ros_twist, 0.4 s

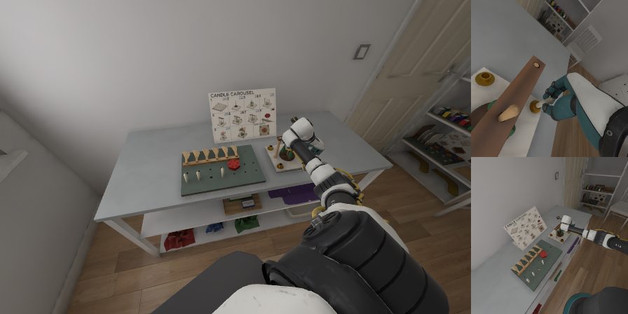R 323 -726 90, -1 -3 -100, -41 -91 3, 5, tips 16 36 124, 24 58 125, 6 56 124, -10 43 56, -22 42 51. Base. Head -36 45. Camera 71 -54 683, 56 -41 -72, -59 -81 1

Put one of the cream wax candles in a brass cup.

twist: {linear: {x: 0.000, y: -0.001, z: -0.031}, angular: {x: 0.00, y: 0.00, z: 0.00}}
gripper: {position: 0.000}
thumb: {thumb_x: 0.000, thumb_y: 0.000, thumb_z: 0.000}
index: {index_x: 0.000, index_y: 0.000, index_z: 0.000}
middle: {middle_x: 0.000, middle_y: 0.000, middle_z: 0.000}
ring: {ring_x: 0.000, ring_y: 0.000, ring_z: 0.000}
little: {little_x: 0.000, little_y: 0.000, little_z: 0.000}
cmd_vel: {linear: {x: 0.000, y: 0.000}, angular: {z: 0.000}}
head: {pan: 0.00, tilt: 0.00}
